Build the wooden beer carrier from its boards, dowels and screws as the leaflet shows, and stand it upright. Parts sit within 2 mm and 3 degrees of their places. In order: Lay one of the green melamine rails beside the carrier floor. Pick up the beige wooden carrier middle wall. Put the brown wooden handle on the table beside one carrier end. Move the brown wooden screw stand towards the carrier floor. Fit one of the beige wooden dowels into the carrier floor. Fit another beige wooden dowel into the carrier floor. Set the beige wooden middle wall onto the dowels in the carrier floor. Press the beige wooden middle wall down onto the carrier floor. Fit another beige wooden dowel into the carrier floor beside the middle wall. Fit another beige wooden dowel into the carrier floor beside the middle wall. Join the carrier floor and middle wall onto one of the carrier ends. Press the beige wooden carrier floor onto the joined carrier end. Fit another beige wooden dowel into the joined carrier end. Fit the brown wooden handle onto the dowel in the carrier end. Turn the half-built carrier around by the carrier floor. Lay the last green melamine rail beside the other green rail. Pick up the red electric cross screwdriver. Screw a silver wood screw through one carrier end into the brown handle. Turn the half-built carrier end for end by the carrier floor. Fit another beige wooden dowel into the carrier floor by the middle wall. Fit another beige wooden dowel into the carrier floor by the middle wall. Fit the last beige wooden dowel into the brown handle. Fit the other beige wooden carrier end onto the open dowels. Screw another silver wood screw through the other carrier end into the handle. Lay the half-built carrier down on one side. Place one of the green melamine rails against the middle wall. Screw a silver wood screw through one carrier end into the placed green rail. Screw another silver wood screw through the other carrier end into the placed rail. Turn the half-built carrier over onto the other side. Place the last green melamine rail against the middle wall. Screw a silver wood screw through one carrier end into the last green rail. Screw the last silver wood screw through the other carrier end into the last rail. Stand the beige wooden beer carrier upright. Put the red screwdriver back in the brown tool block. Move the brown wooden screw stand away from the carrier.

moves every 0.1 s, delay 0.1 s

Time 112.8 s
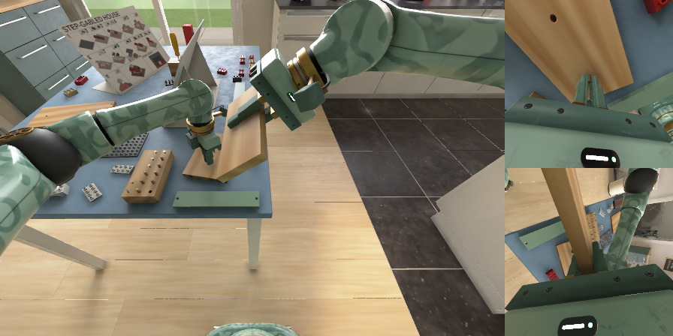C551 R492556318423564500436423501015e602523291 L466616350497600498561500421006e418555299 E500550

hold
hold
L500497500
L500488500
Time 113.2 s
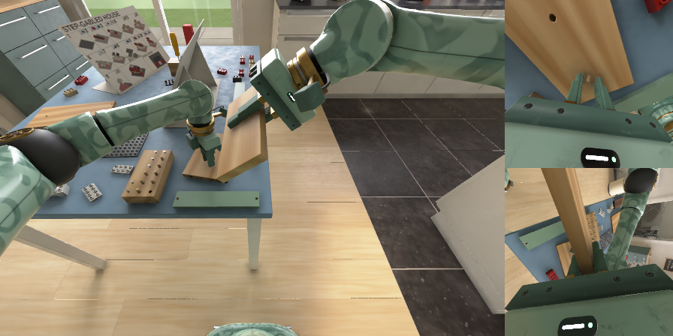C551 R492556318423564500436423501015e602523291 L466616350497600497561500421022e418556299 E500550

L499477498500499500500
L494469491501496500500
L488467482501492500500
L480470472500487500500
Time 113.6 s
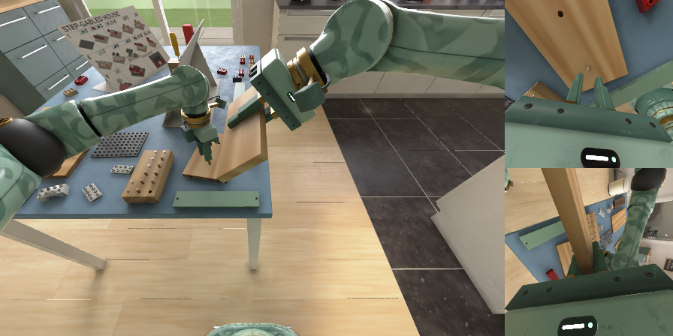C551 R492556318423564499436423501015e601523291 L464607347497600498564501423022e415551299 E500550

L475476465500484500500
L472480461500482499500
L472480460500482499500
L472480460500482499500
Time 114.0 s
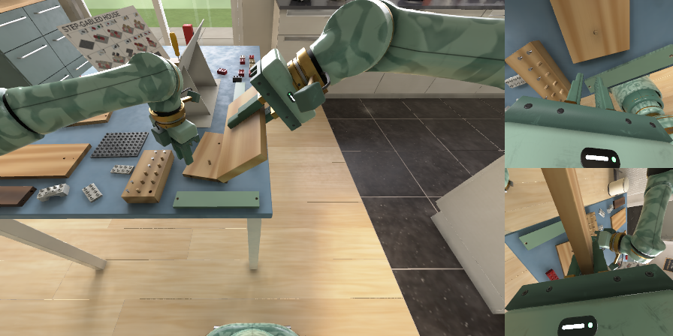C551 R492556318423564499436423501015e602523291 L452595331498600500582501443022e395541290 E500550

L472480459500482499500
L471480459499482499500
L471480460499482500500
L472480461499482500500
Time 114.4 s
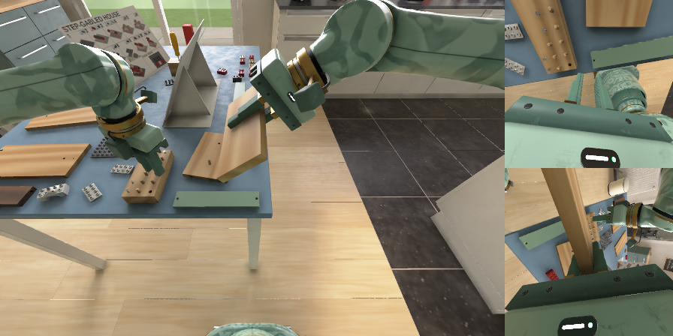C551 R492556318423564499436423501015e602523291 L442588317499600500593501463022e383536280 E500550

L474481463500483499500
L479485469500486499500
L484489477499490500500
L491494487499494500500
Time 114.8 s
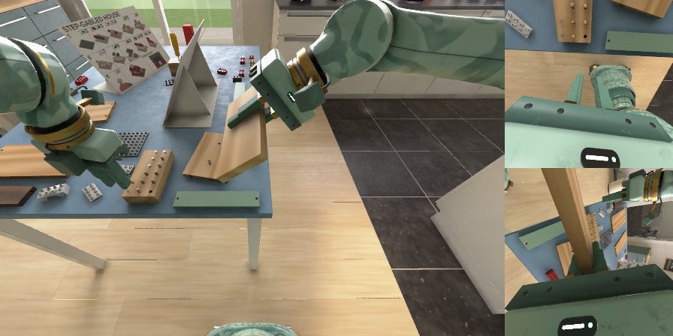C551 R492556318423564499436423501015e602523291 L432581303500600501599500484022e372532265 E500550

hold
hold
hold
hold
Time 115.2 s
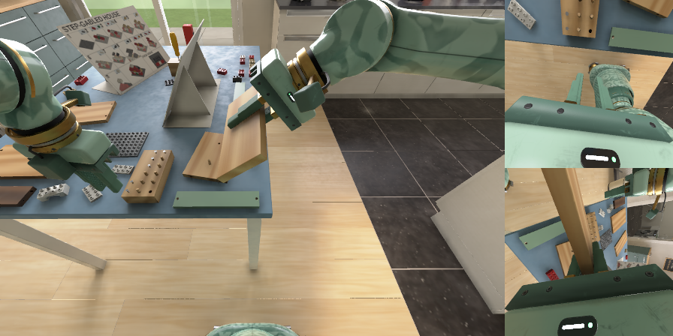C551 R492556318423564500436423501015e602523291 L431580301500600501599500488022e370531261 E500550

hold
B502500500
B507500500
B512500500
B516500501
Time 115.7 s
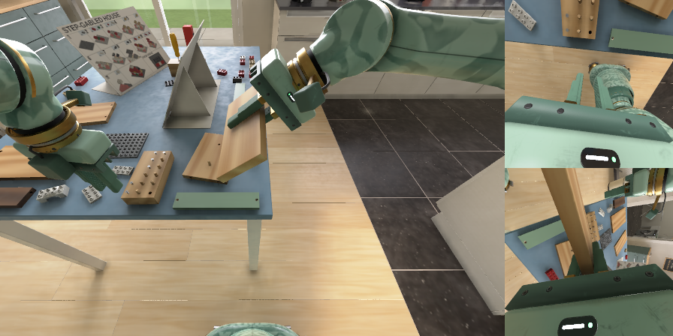C551 R492556318423564500436423501015e602523291 L431580301500600501599500488022e371531261 E500550

B519500501
L500499499 B522500501
B523500501
B522500502
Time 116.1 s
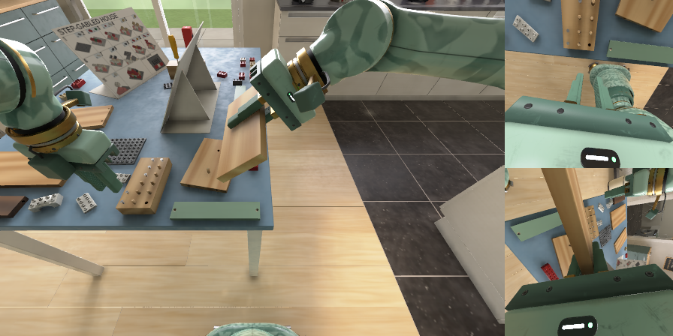C551 R492556318423564500436423501015e602523290 L431580301500600500599500488022e371531260 E500550

B520500501
B518500501
B515500501
B510500501
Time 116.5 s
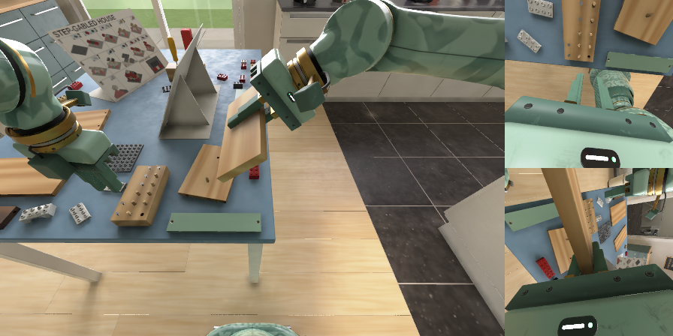C551 R492556318423564499436423501015e602523290 L431580301500600500599500488022e371531260 E500550

hold
hold
hold
hold
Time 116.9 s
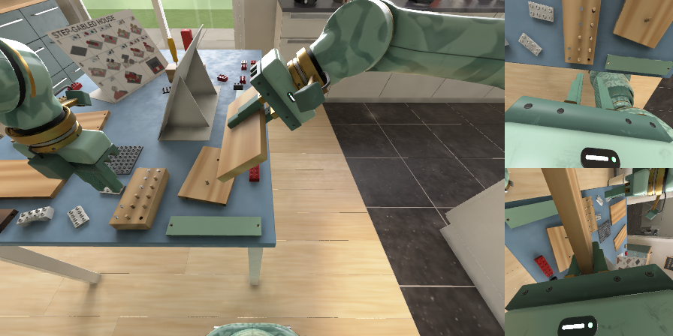C551 R492556318423564500436423501015e602523291 L431580301500600500599500488022e371531261 E500550

hold
hold
hold
L499512507500497500500
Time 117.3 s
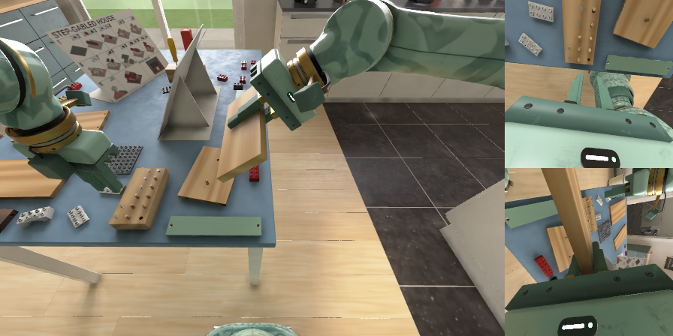C551 R492556318423564500436423501015e602523291 L431580301500600500599500488022e371531261 E500550

L498525514499493500500
L497538518499492500500
L498544517499492500500
L499541510
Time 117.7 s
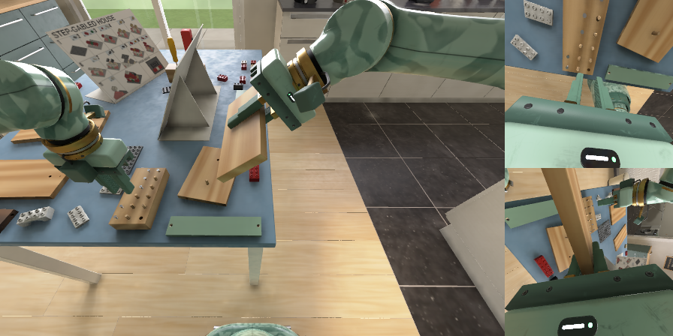C551 R492556318423564500436423501015e602523291 L430594307500600498600500498022e372537265 E500550

L499532503
L500518500
hold
hold
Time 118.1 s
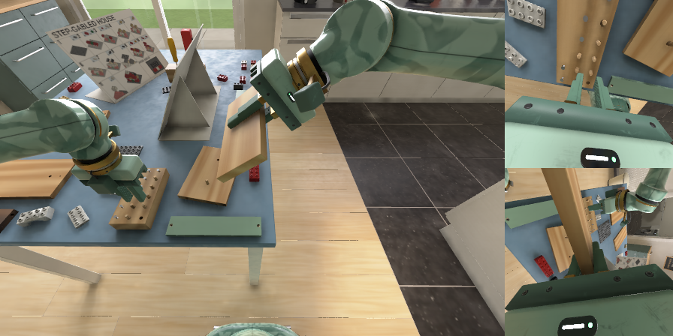C551 R492556318423564500436423501015e602523291 L430603308500600498600500499022e373541266 E500550

L500499499
L500501499
L502509498500499499500
L504517498
L503520498
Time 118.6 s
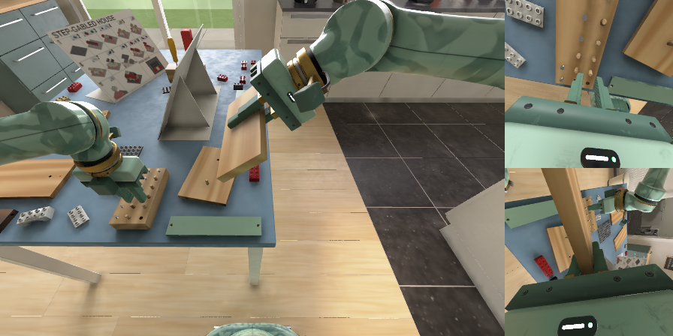C551 R492556318423564500436423501015e601523291 L430606308501600498600499500022e373543266 E500550

L501517499
L500510499
hold
hold
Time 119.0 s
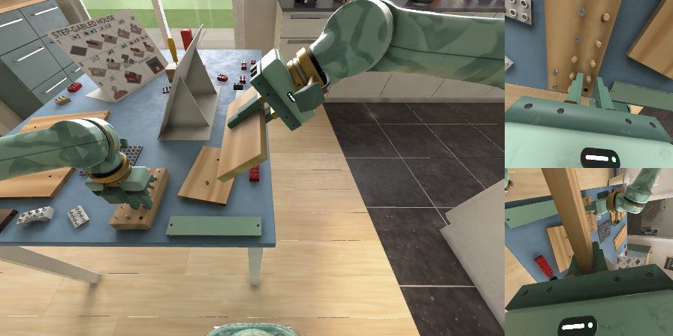C551 R492556318423564500436423501015e602523291 L431612307501600498600499500022e373545266 E500550

hold
L500500500500500500478
hold
hold
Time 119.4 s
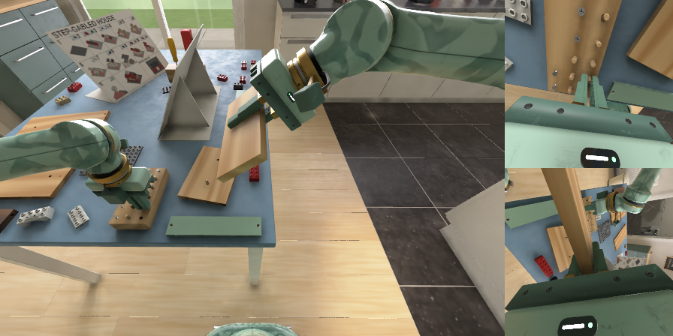C551 R492556318423564500436423501015e602523291 L431612308501600498600499500006e373545266 E500550

hold
hold
hold
hold
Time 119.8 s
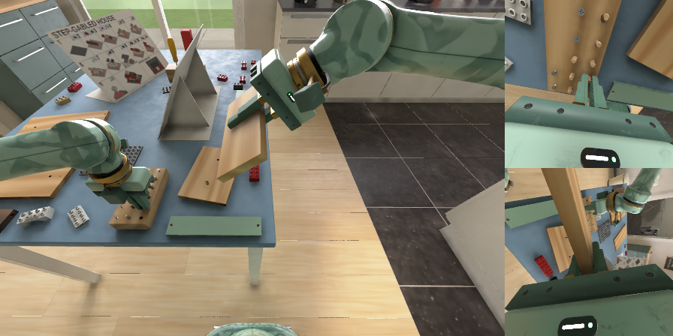C551 R492556318423564500436423501015e602523291 L431612308501600498600499500006e373545266 E500550

L500488499
L502476501
L510472510500498500500
L519476521500496500500
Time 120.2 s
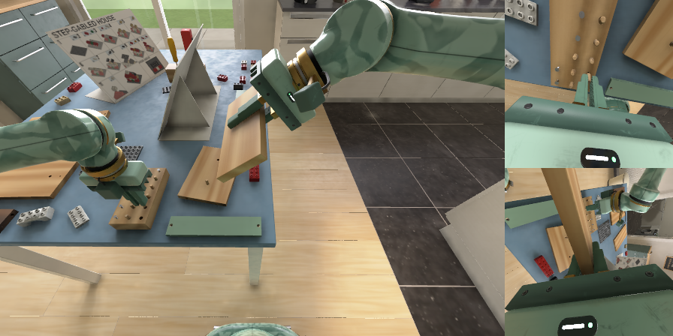C551 R492556318423564500436423501015e602523291 L432604309501600499600499501006e374542268 E500550

L527487531500495500500
L532496536501494500500
L535501539501494501500
L535501540501494501500
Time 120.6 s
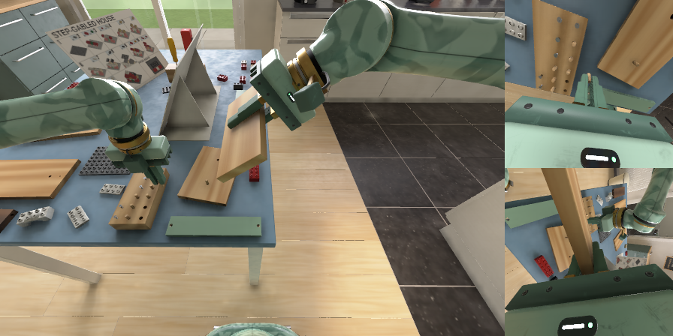C551 R492556318423564500436423501015e602523291 L443601322501600498600499508006e382540279 E500550

L535501540501494500500
L536501540502493500500
L536501539502493500500
L535502539502494500500
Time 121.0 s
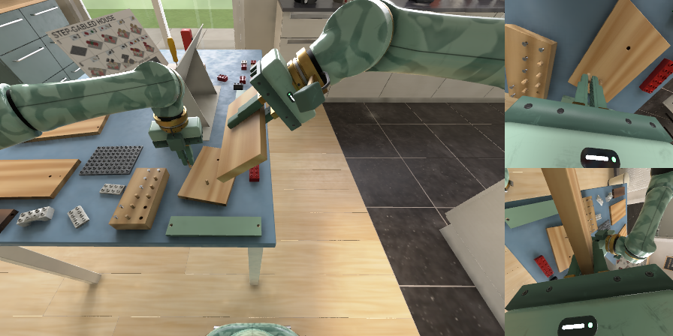C551 R492556318423564500436423501015e601523291 L460602341500600498598501519006e405540296 E500550

L533506538502494500500
L529512533502495500500
L518519521501497500500
L507522509
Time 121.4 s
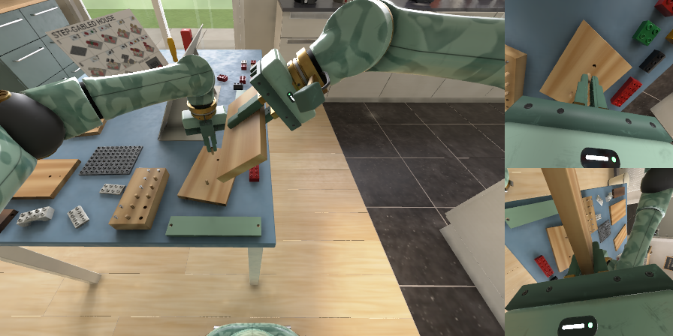C551 R492556318423564500436423501015e601523291 L471606353500600499597501525006e420542301 E500550

L501516502
hold
hold
hold
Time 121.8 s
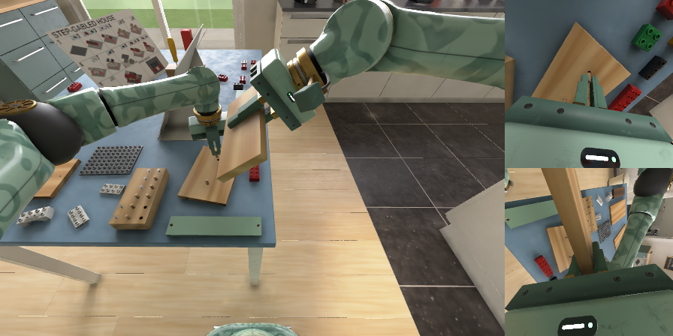C551 R492556318423564500436423501015e601523291 L472611355500600499597500526006e424546302 E500550

L500504499500500498500
L501508499499500497500
L501508499
L501505499
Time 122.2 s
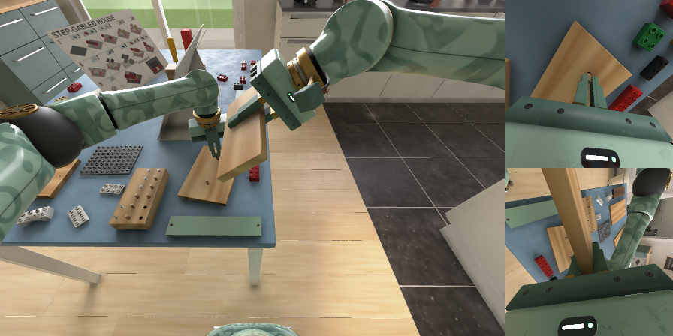C551 R492556318423564500436423501015e602523291 L472614354502600498597498526006e423548302 E500550

L501504499
L500504499
hold
hold
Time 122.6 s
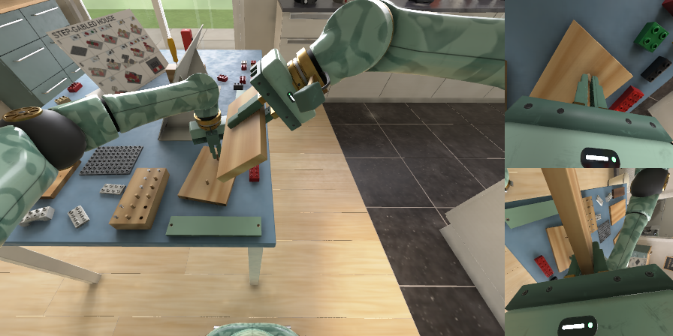C551 R492556318423564500436423501015e601523291 L472615354502600499597498526006e423549302 E500550

hold
L500505499
L500508499
L500509499
L500511499
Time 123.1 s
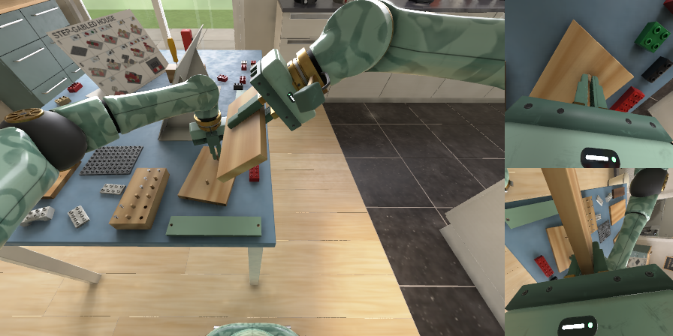C551 R492556318423564500436423501015e601523291 L472616355502600499597498526006e424549302 E500550

L500512499
L500512499
L500512499
L500511499
L500507499
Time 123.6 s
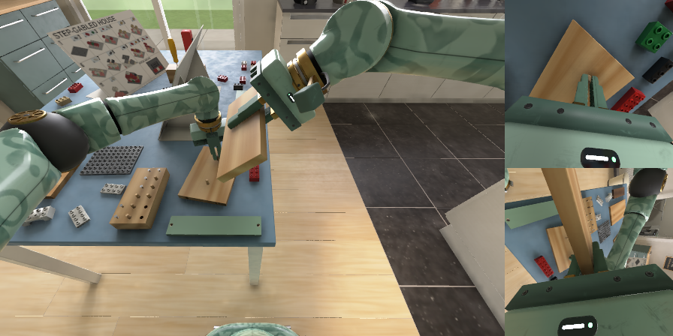C550 R492556318423564500436423501015e601523292 L472616355502600499597498526006e424550302 E500550

L500503499
L500502499
hold
hold
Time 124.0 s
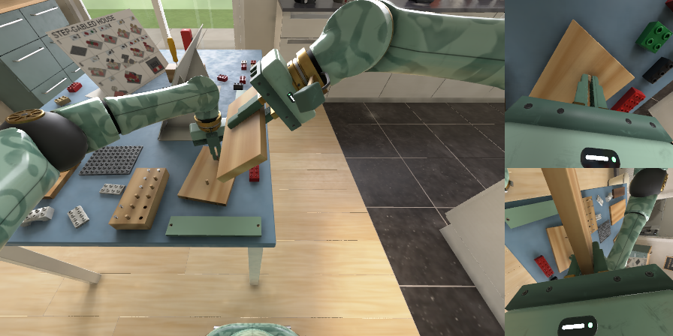C551 R492556318423564500436423501015e601523291 L472616354502600499597498526006e423550302 E500550

hold
L501502499499500500516
hold
hold
hold
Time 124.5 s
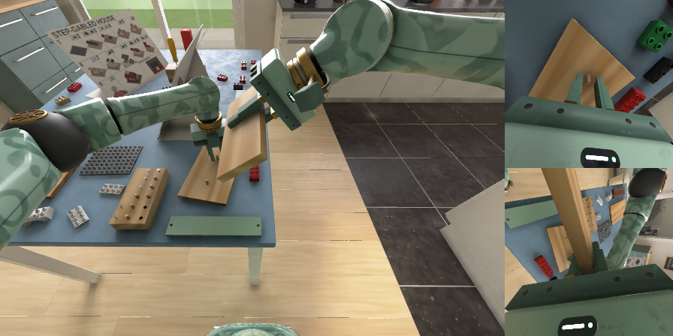C551 R492556318423564500436423501015e601523291 L472617354502600498597499526022e424550302 E500550

L499497499
L499487500
L498475498
L491467489
